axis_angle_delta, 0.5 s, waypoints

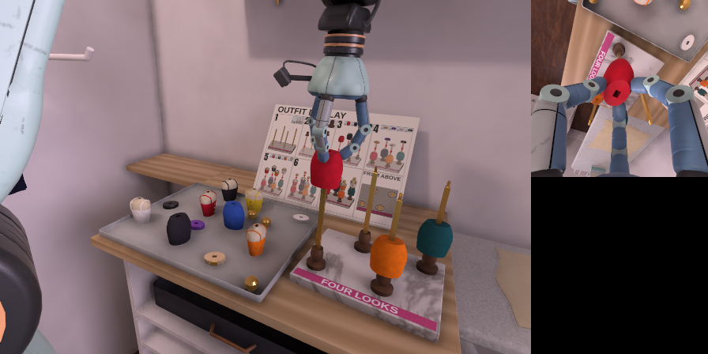R 357 -292 250, -1 2 -100, 90 -43 -2, 31, tips 0 -25 146, 20 11 146, -19 11 146. Base. Camera -143 -244 385, 93 11 -36, 13 -99 3

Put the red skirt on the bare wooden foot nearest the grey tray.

position: 0.0 0.0 -4.8; gripper: 1.6; thumb: 0.0 0.9 -0.4; index: -0.4 -0.6 -0.2; middle: 0.4 -0.5 -0.2
base: 0.0 0.0 0.0
